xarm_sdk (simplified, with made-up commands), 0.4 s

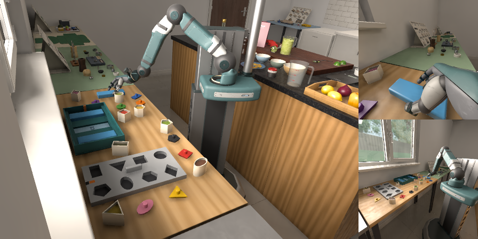R -91 -616 31, 35 -62 -71, -87 -50 0, 38, tips 15 10 124, 15 83 125, 6 43 74. Base. Camera 1356 -361 643, -87 9 -48, 8 100 5
arm.set_servo_cartesian([-91.5, -616.4, 30.9, 179.9, -45.1, -60.3])
arm.set_gripper_position(340)
arm.move_thumb(14.8, 9.7, 124.5)
arm.move_index(14.7, 82.8, 125.4)
arm.move_middle(6.2, 43.3, 74.0)
base.move(0.0, 0.0, 0.0)

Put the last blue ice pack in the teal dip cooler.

arm.set_servo_cartesian([-91.5, -616.5, 20.8, 179.9, -45.1, -60.3])
arm.set_gripper_position(280)
arm.move_thumb(14.7, 15.7, 124.5)
arm.move_index(14.7, 81.3, 125.5)
arm.move_middle(6.2, 43.4, 73.7)
